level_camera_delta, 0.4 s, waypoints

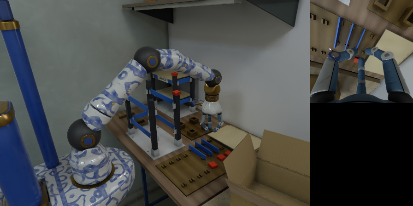R 228 541 908, 0 100 0, 90 0 44, 22, tips 0 -19 147, 17 10 147, -16 10 147. Base. Camera 649, -3 40 92, 100 7 0

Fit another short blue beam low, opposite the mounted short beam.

R502563491500487499501i500500500m500500500 B500500500
